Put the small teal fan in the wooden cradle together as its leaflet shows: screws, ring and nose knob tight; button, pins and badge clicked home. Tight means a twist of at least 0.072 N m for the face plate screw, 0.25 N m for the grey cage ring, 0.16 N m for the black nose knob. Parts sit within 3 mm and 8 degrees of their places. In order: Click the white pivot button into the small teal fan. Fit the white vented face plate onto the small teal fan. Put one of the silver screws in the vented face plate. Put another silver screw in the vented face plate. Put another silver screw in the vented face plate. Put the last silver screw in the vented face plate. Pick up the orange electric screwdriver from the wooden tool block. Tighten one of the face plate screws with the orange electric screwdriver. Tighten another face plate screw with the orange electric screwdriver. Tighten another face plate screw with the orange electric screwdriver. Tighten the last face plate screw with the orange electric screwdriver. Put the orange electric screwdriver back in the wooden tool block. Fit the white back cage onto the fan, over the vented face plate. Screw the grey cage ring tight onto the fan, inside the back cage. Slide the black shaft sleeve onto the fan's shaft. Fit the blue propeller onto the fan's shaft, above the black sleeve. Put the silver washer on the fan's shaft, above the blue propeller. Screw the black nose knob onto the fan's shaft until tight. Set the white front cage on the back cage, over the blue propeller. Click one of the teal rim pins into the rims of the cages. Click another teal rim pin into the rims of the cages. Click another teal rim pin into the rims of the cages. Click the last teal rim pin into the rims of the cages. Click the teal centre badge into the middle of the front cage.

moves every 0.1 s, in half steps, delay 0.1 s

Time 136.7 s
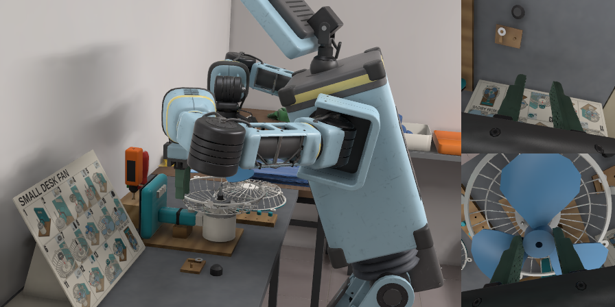C515 R501629693499600500459499409038e509572770 L478628628500600501479501402032e497578553

R500530500
R501530502
R501524502
R500522500e499506498
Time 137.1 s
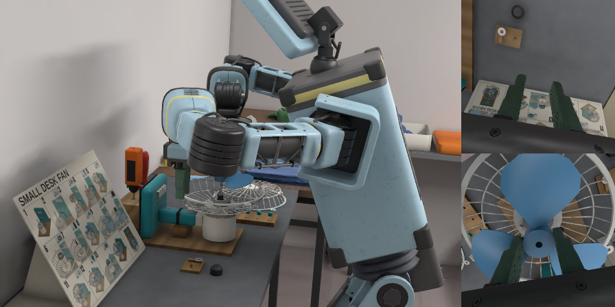C515 R501634693499600500459499409038e509574769 L478628628500600501479501402032e497578553

R500526500e498508494
R500532500
R500538500
R500530500
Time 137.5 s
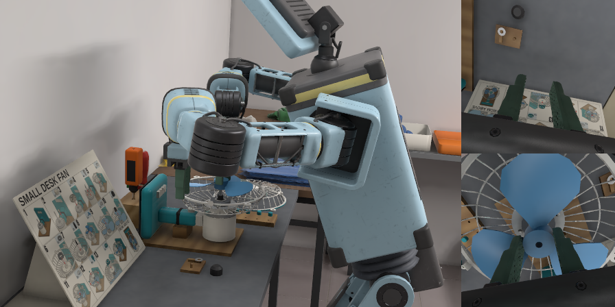C515 R501640693499600500459500409038e508577769 L478628628500600501479501402032e497578553

R502520499
R500510500
R500504500
hold
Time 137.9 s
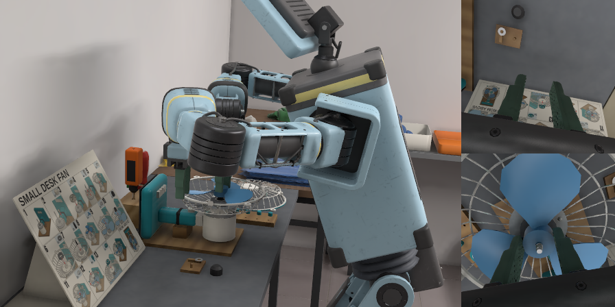C515 R501644693498600500459499409038e508580769 L478628628500600501479501402032e497578553

hold
R500504500501500497514 L500500500500500500495
hold
R500502500500500500500
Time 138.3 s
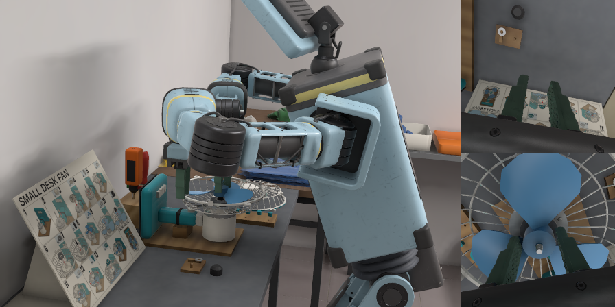C515 R501644693500600501459500409051e508580769 L478628628500600501479501402027e497578553

hold
R500488500 L502510508502500499500
R500468500 L509528520504500499500
R497454518500492500500 L516550535506500498500
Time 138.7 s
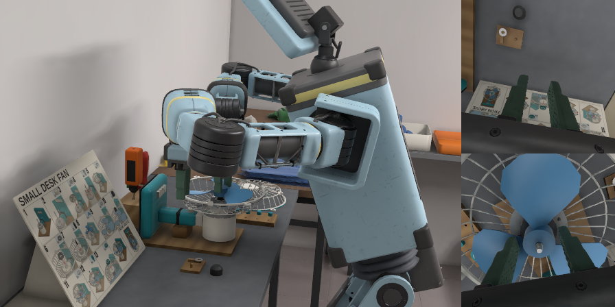C515 R501643693499600500459500409052e508579769 L479629629501600502479502402027e497578553

R497452549500476500500 L522566548508500499500
R497462581500460500500 L526574555510500499500
R494476599500452500500 L527574556510500499500
R493488607499448498500e569500589 L523570551510500499500e478534530
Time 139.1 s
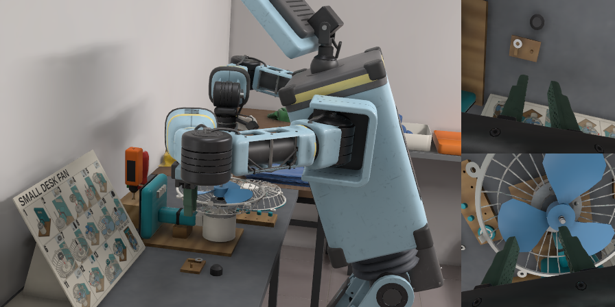C515 R500633705499600500479500402052e514575778 L483644640502600508479508402027e493584558

R493492607499446498500 L521564546510498497500e481530527
R493492607500444500500 L516550535508498498500
R493492607502444499500 L510532524
R494494609502444499500 L506518513
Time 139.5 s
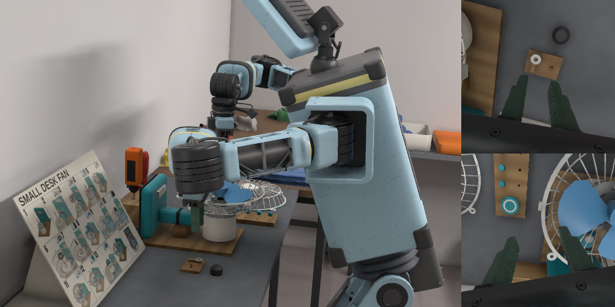C515 R499632729499600500520500402052e530576797 L487656649504599513481514403027e488591564

R494494609500446500500 L503506503503500501500
R494494609500446500500 L500500500
R493494607502444499500
R493494607502444499500e565502525
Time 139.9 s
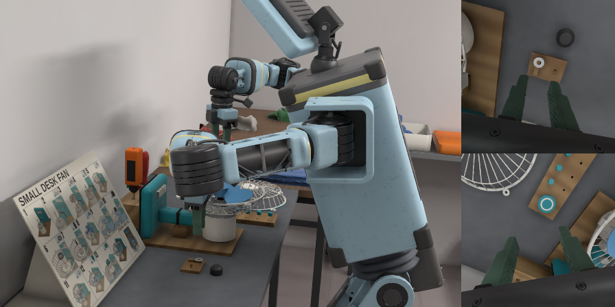C515 R497630753500600500557500418052e548579808 L488657650503599515480515403027e488593565

R493494607500444500500
R493492607500444500500
R494494609502446499500
R494494603503448501500
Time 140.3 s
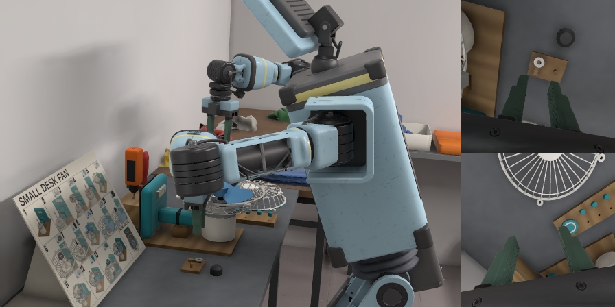C515 R496629776500600500586500448052e562581813 L488657650503599515480515403027e488593565

R494496590500452500500
R496496571500464500500
R497496547502476499500
R497498524503486501500
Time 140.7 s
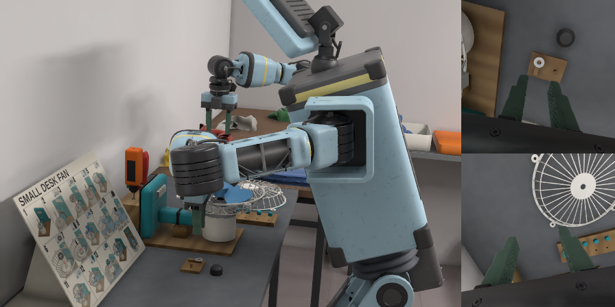C515 R495628795500600500597500476052e569582815 L488657650503599515480515403027e488593565

R499500509
R501500502
hold
hold
L501520502
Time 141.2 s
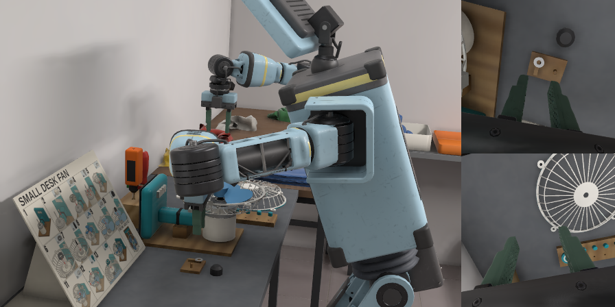C515 R495627797499600501598501481052e570582815 L488657650503599514480515403027e488593565

L501540504
L504550505499502498500
L502550508
L502552508
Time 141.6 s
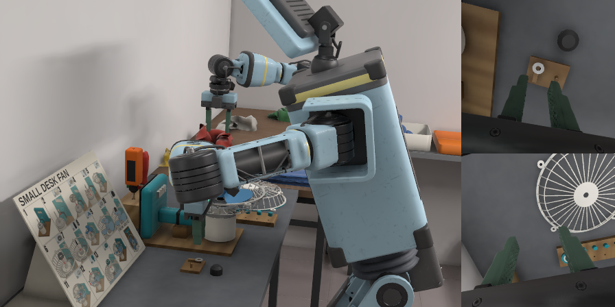C515 R495627796499600501598501480052e570582815 L488666651504599514480515403027e488597566

L501552508
L502552506
L502548506
L501530504
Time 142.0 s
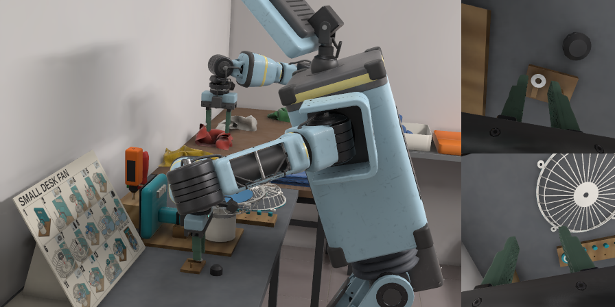C515 R495627796499600501598501480052e570582815 L489677652504599514480515403027e487603569

hold
hold
hold
L500500500500500500482
hold
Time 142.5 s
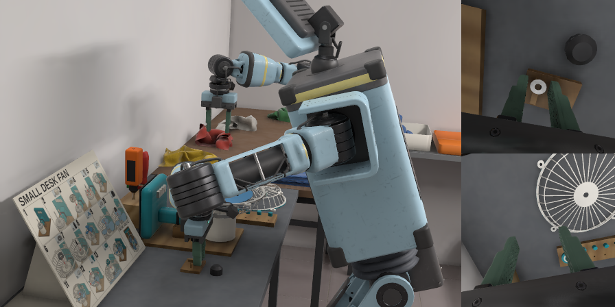C515 R495627796499600501598501480052e570582815 L489679653504599514480515403027e487605570

hold
hold
L499480498
L498446494e496466489
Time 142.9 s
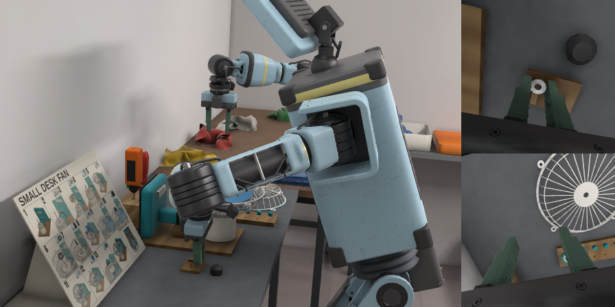C515 R495627796499600501598501480052e570582815 L489679652504599514480515403018e487605570

Re500494500 L496422489e498452482
L498414488
L500414494
L502418506
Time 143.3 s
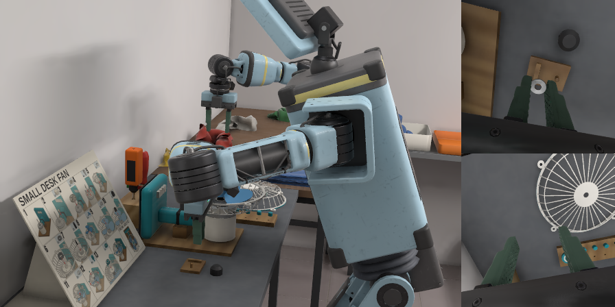C515 R495627796499600501598501480052e570581815 L488662650504599514480515403018e487597566

L505420522
L509416533
L514422548e474454549
L519436563
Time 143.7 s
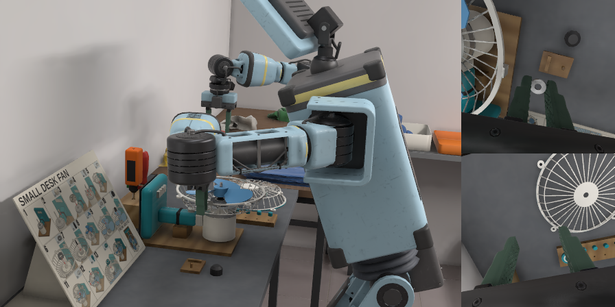C515 R495627796499600501598501480052e570581815 L490644655504599514480515403018e485588569

L521452577
L522468587
L523476591
L525478591e482480599
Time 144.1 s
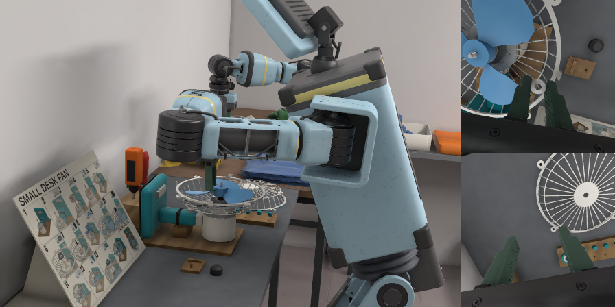C515 R495628796499600501598501480052e570581815 L495635672504599513479514403018e478582586

L526480586e489480594
L524488579e494488584
L517498560
L509502539
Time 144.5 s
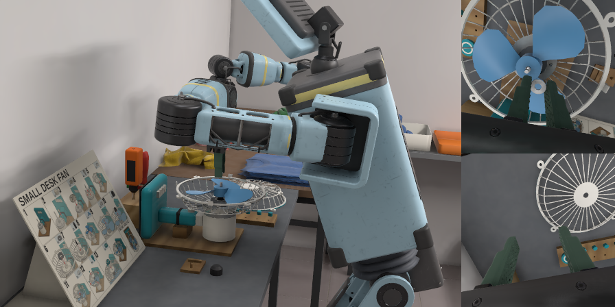C515 R495628797500600501598501480052e570581815 L500632690504599513479514403018e475578607

L504504520
L502502508
hold
hold
